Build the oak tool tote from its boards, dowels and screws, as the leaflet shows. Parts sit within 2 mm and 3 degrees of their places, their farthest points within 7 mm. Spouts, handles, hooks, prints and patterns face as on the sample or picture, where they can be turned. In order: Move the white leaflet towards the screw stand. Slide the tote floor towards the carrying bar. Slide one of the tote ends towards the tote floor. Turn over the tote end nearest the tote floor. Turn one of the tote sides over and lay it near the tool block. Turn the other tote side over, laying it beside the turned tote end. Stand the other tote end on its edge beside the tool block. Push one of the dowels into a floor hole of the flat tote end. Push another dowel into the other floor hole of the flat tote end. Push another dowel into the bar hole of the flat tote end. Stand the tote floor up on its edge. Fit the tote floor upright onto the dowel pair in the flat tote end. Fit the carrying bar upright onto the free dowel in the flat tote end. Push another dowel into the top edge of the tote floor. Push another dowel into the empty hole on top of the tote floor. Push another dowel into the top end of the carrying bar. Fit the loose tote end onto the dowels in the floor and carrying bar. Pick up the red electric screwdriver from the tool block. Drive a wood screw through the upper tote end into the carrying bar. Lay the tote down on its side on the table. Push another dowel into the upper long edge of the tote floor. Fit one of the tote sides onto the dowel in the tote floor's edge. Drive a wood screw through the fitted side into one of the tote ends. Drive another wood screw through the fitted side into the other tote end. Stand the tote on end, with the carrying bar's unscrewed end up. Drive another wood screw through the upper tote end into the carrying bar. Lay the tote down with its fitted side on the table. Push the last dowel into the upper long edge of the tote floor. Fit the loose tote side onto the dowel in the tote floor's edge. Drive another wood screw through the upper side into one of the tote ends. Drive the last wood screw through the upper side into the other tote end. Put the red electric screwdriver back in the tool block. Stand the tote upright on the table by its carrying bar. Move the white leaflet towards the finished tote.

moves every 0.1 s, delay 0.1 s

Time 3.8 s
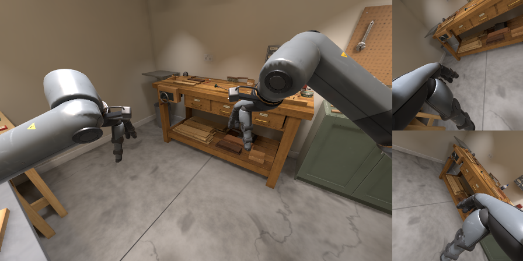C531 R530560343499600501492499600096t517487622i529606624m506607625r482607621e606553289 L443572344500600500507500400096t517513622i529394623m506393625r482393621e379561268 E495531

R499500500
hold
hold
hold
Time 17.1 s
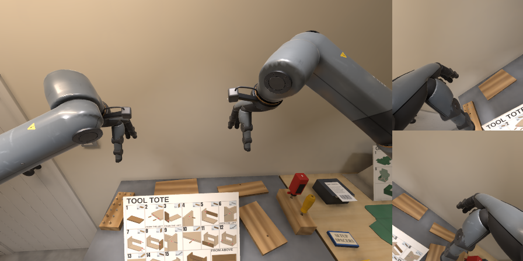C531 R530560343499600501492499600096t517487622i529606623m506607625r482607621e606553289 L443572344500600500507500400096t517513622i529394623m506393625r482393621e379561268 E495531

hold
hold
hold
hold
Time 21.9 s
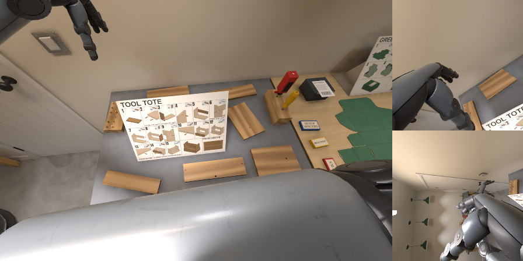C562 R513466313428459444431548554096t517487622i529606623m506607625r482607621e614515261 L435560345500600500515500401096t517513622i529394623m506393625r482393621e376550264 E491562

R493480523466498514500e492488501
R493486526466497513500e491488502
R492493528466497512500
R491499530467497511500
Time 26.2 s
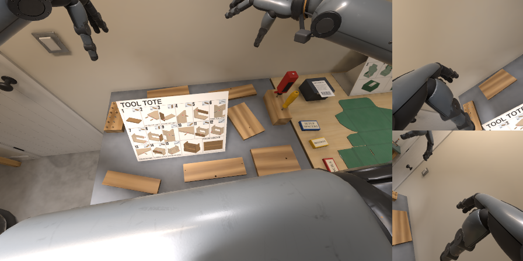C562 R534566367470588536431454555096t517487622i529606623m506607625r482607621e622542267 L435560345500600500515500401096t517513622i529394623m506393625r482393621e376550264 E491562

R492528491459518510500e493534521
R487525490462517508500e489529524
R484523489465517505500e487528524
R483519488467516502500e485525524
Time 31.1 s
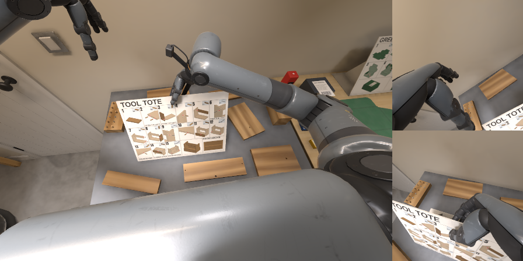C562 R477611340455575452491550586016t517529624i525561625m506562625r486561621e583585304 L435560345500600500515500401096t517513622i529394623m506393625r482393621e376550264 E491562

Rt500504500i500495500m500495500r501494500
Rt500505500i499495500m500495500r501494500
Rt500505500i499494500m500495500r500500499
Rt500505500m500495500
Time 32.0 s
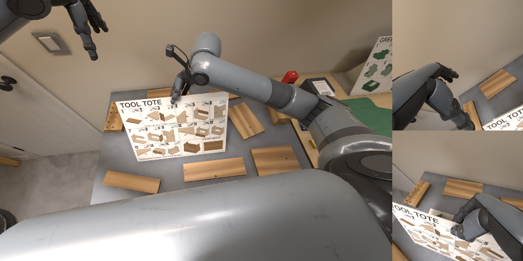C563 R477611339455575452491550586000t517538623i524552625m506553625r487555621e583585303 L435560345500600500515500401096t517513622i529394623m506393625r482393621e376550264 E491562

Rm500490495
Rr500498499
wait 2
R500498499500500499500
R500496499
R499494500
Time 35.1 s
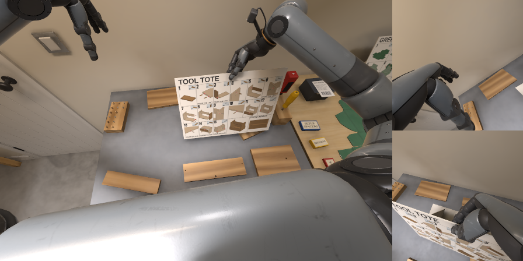C563 R531600358456575451490550586000t517538623i524552625m506553625r487554620e608571288 L435560345500600500515500401096t517513622i529394623m506393625r482393621e376550264 E491562

hold
hold
hold
Lt500503499i500496498m500498499
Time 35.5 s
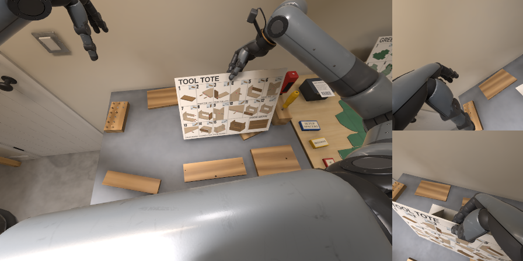C563 R531600357456575451491550586000t517538623i524552625m506553625r487554620e609571288 L435560345500600500515500401096t517513622i529394623m506393625r482393621e376550264 E491562

Lt500511495i501486493m500491496r500495498
Lt500518490i502480487m500485491r499489494
Lt500519487i502482487m500485489r498481487
Lt500513490i502488488m500486488
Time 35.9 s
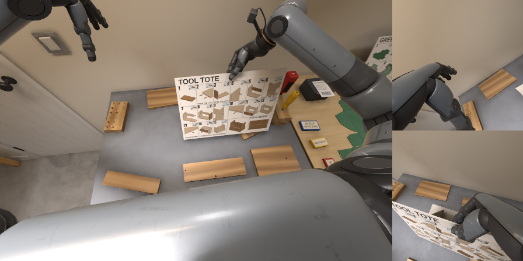C563 R530600357456575451491550586000t517538623i524552625m506553625r487554620e609571288 L435560345500600500515500401096t517527615i531379616m506382618r481385617e376550264 E491562

Lt500507493i501493493m500490491r499492493
Lr499494494
Rt507529486
L500502500
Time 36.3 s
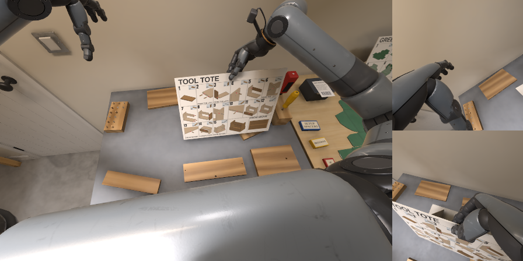C563 R530600357456575451491550586000t517538623i524552625m506553625r487554620e608571288 L435560345500600500515500401096t517536607i532370607m506370608r480371606e376550264 E491562

L502513505
L504525511
L505537517
L507544521500499500500
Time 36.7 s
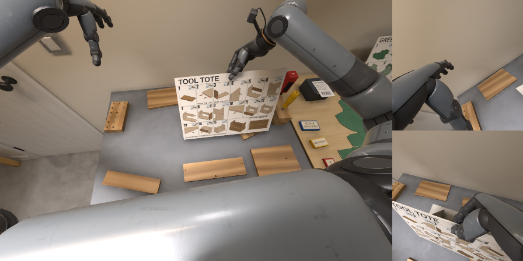C562 R530600358456575451491550586000t517538623i524552625m506553624r487554620e609571288 L436567348500600500514500401096t517536607i532370606m506369607r480370604e377552265 E491562

L507547522
L507547522
L507548521
L508547520
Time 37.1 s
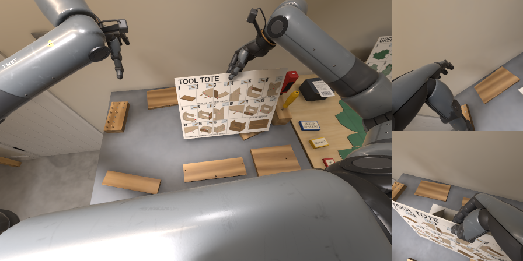C563 R530600357456575451491550586000t517538623i524552625m506553624r487554620e609571288 L439587358500600500515500401096t517536607i532370606m506369607r480370604e380561269 E491562

L507547520
L507547521501499501500e513518510
L507547522e515517511
L508547522e517518511
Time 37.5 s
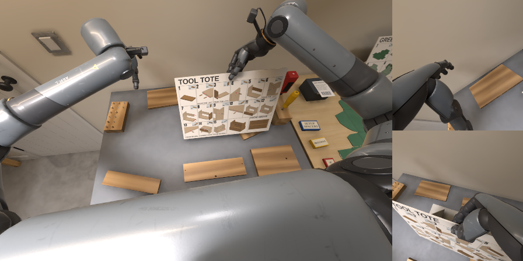C563 R530600357456575451491550586000t517538623i524552625m506553624r487554620e609571288 L443607367499600500516500401096t517536607i532370606m506369607r480370604e386570273 E491562

L508547521
L507546520
L506546521
L507547521500499500500
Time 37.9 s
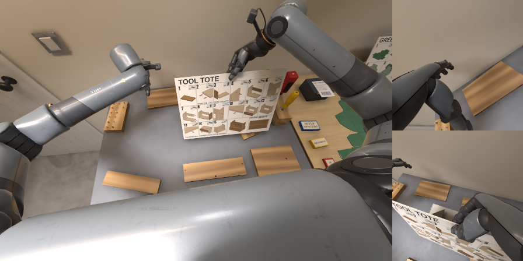C563 R530600357456575451491550586000t517538623i524552625m506553624r487554620e609571288 L446627376500600500516500401096t517536607i532370606m506369607r480370604e394578278 E491562

L507546521
L507546522e527513513
L507545521e529511513
L506542520
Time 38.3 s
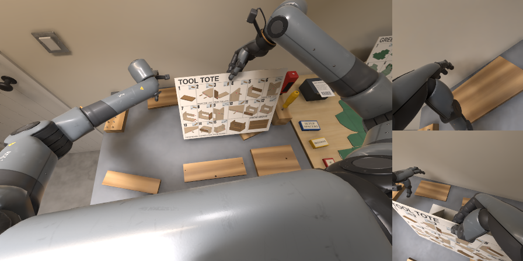C563 R530600357456575451491550586000t517538623i524552625m506553624r487554620e608571288 L449647385500600499517499401096t517536607i532370606m506369607r480370604e405584284 E491562

L505534517
L503525512
L502513506
L500504502501499500500
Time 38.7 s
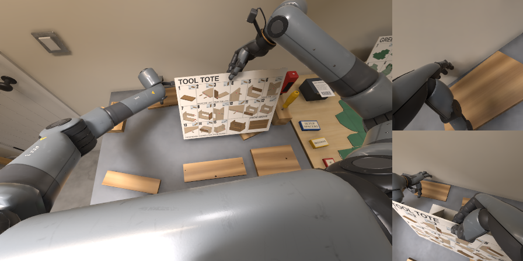C563 R530600357456575451491550586000t517538623i524552625m506553624r487554620e608571288 L452661392500600499517499401096t517536607i532370606m506369607r480370604e418588288 E491562

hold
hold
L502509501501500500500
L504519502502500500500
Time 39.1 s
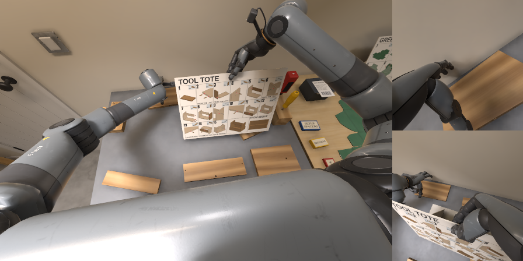C562 R531600357456575451491550586000t517538623i524552625m506553624r487554620e609571288 L452662392500600500518500402096t517536607i532370606m506369607r480370604e419589289 E491562

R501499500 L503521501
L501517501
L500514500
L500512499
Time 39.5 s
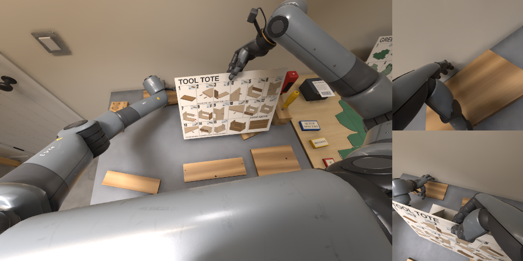C563 R531600357456575451491550586000t517538623i524552625m506553624r487554620e608571288 L453670393500600501518501402096t517536607i532370606m506369607r480370604e425591289 E491562

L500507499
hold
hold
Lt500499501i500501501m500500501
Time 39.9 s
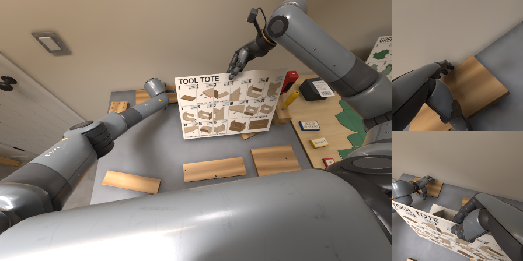C563 R531600357456575451491550586000t517538623i524552625m506553624r487554620e609571288 L453673393500600501518501402096t517536607i532370606m506369607r480370604e428592289 E491562

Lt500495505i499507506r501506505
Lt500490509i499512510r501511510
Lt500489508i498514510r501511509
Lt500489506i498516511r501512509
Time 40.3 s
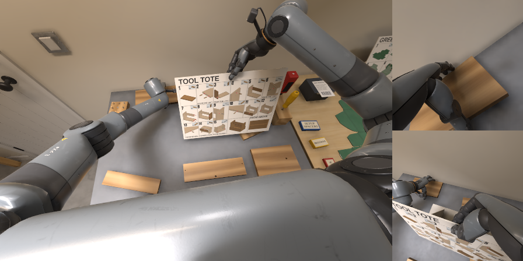C563 R531600357456575451491550586000t517538623i524552625m506553624r487554620e609571288 L453672393500600502518502402096t517529614i531374611m506369608r480377611e428592289 E491562

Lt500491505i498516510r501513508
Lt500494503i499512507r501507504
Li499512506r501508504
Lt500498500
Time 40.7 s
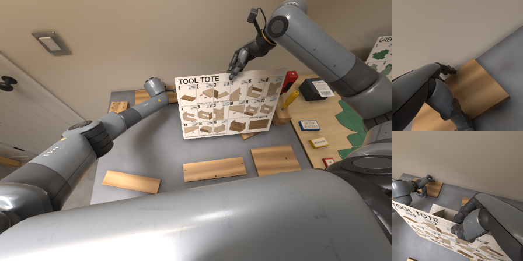C562 R531600358456575451491550586000t517538623i524552625m506553624r487554620e608571288 L453671394499600504518504402096t517519619i530381617m506369608r481384617e427592289 E491562

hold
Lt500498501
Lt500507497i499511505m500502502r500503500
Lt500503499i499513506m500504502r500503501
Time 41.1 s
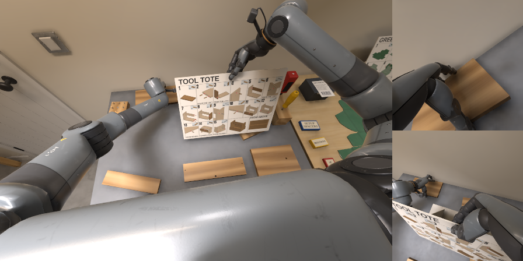C562 R531600358456575451491550586000t517538623i524552625m506553624r487554620e608571288 L453671394499600504517504402096t517517620i530382618m506369608r481385617e427592289 E491562

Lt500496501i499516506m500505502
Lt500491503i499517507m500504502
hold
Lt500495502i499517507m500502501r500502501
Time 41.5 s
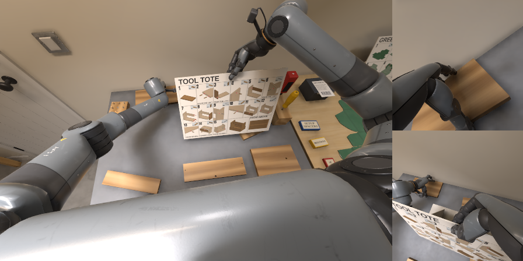C562 R531600358456575451491550586000t517538623i524552625m506553624r487554620e608571288 L453671394500600504518504402096t517514620i530384619m506375611r481386618e427592289 E491562

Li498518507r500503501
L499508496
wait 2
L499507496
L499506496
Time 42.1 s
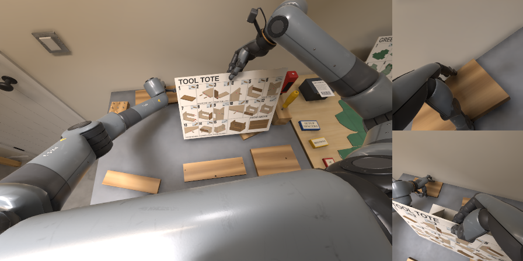C562 R531600358456575451491550586000t517538623i524552625m506553624r487554620e608571288 L453671394500600505518505402096t517514621i530385620m506376612r481387618e427592289 E491562

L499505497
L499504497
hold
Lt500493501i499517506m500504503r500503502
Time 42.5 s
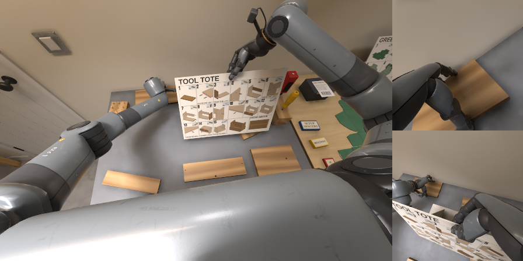C562 R531600358456575451491550586000t517538623i524552625m506553624r487554620e608571288 L453670394500600504518504402096t517513621i530388621m506376612r482388619e426592289 E491562

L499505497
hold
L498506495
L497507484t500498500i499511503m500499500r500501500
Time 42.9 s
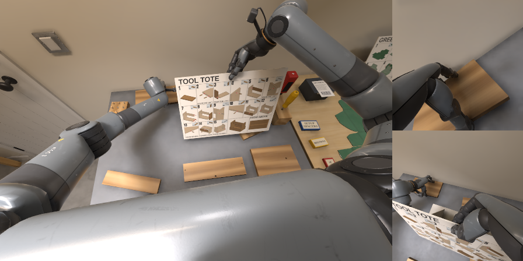C562 R531600358456575451491550586000t517538623i524552625m506553624r487554620e608571288 L453670394500600504518504402096t517511621i529392623m506380614r482391620e426592289 E491562

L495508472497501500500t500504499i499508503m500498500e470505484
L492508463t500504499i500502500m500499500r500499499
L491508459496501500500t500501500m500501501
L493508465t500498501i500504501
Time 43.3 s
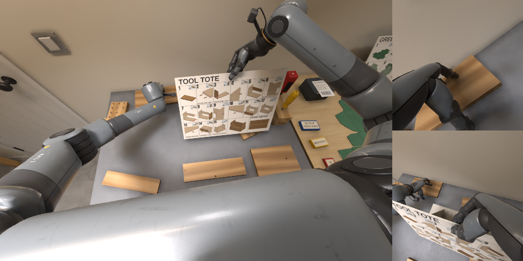C563 R531600357456575451490550586000t517538623i524552625m506553624r487554620e608571288 L452669385500600505517505401096t517512621i529393623m506378615r482392620e415594282 E491562

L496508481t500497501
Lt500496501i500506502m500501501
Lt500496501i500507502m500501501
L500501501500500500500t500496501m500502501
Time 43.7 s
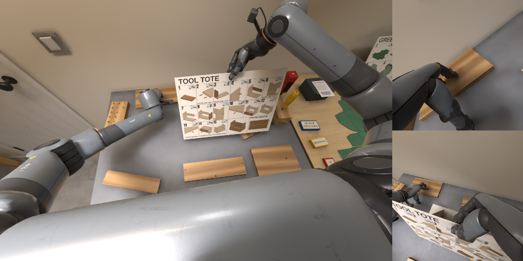C562 R531600358456575451491550586000t517538623i524552625m506553624r487554620e608571288 L450670377500600504516504401096t517509622i529392623m506380616r482391620e409596277 E491562

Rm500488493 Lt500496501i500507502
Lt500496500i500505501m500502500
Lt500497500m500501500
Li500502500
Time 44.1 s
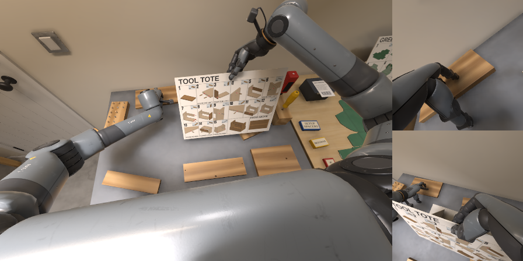C563 R531600357456575451491550586000t517538623i524552625m506553624r487554620e609571288 L451669377500600506516506401096t517504623i529398625m506382616r482391620e409596276 E491562

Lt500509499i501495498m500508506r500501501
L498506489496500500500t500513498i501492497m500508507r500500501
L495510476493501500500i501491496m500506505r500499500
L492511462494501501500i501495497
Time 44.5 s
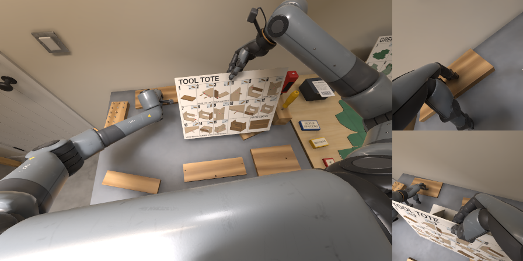C563 R531600357456575451490550586000t517538623i524552625m506553624r487554620e608571288 L450669376500600505516505401096t517511622i529394623m506387621r482391620e408596276 E491562

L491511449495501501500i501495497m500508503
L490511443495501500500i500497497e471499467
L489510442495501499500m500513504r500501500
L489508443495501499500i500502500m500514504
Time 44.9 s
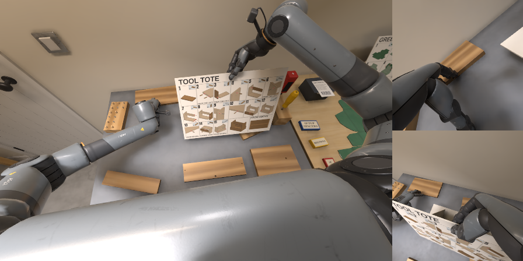C562 R531600358456575451490550586000t517538623i524552625m506553624r487554620e608571288 L447670359499600503514503401096t517516621i530388621m506380620r482390620e397596265 E491562

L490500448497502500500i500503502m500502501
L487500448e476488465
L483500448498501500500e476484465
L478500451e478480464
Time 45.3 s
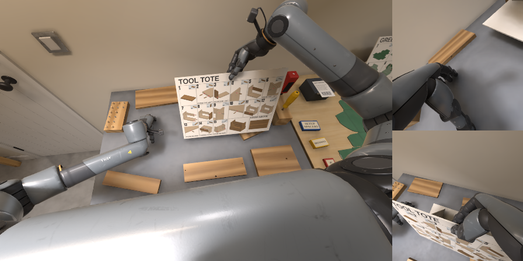C563 R531600357456575451490550586000t517538623i524552625m506553624r487554620e609571288 L443671335499600499512500401096t517515621i529390621m506391624r482391620e387593249 E491562

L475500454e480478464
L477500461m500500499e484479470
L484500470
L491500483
